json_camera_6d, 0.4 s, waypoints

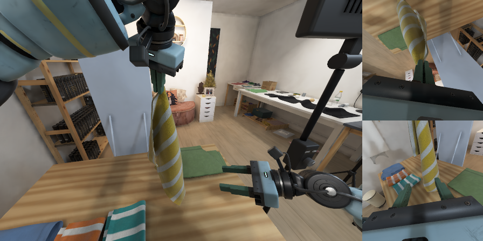R 138 178 376, -88 12 47, 39 -41 83, 61. L -64 -93 346, -12 56 82, -90 -41 15, 3. Base. Head 6 26. Camera 878, 0 -90 -44
{"right": {"position": [0.138, 0.178, 0.376], "rotation": [-0.290, -0.906, -0.308, 0.386, -0.405, 0.828], "gripper": 0.061}, "left": {"position": [-0.064, -0.093, 0.346], "rotation": [-0.422, 0.718, -0.553, -0.899, -0.412, 0.151], "gripper": 0.003}, "base": [0.000, 0.000, 0.000], "head": [0.099, 0.451]}

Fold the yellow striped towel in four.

{"right": {"position": [0.132, 0.178, 0.376], "rotation": [-0.290, -0.906, -0.308, 0.386, -0.405, 0.829], "gripper": 0.061}, "left": {"position": [-0.064, -0.093, 0.347], "rotation": [-0.418, 0.721, -0.552, -0.900, -0.409, 0.148], "gripper": 0.004}, "base": [0.000, 0.000, 0.000], "head": [0.101, 0.452]}
